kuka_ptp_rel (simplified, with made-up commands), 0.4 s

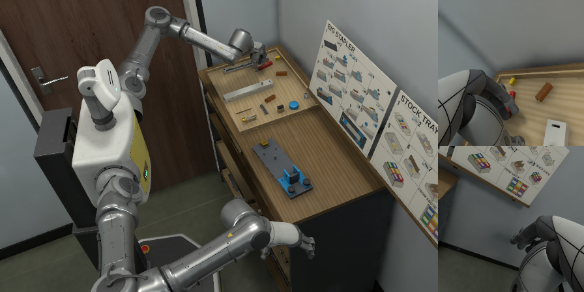R joints 49 104 -40 111 -91 59 -150, 532 -420 254, 0 0 -100, 100 -1 0, 104, tips 9 -10 133, 25 112 135, 7 113 135, -11 113 131. L joints 52 91 -69 109 51 -72 102, 596 593 108, 1 0 -100, -53 -85 0, 33, tips 15 -26 134, 26 -75 135, 6 -75 135, -11 -43 71. Torso joints 712. Base. Camera 442 -1109 1428, -3 69 -72, 99 -9 -13

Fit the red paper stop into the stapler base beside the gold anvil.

R: PTP_REL {A1 -1.07, A2 -0.15, A3 0.98, A4 0.01, A5 -0.21, A6 -0.03, A7 0.07}
L: PTP_REL {A1 2.40, A2 -4.00, A3 -0.82, A4 -7.55, A5 3.50, A6 -8.64, A7 8.73}
L: GRIP(33.4)
SET_torso({t1 1.6})
